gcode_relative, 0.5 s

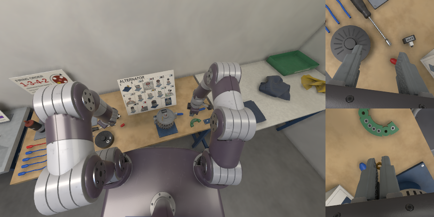R 437 -208 127, 0 0 -100, -99 15 0, 9. L 333 344 221, 28 48 -83, 86 -51 -1, 52. Base. Head 0 58. Camera 11 0 882, 53 0 -85, 0 -100 0

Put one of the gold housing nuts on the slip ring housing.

T1 G91 G1 X-1.1 Y61.9 Z32.6 A0.0 B-0.2 C52.7 S0.0
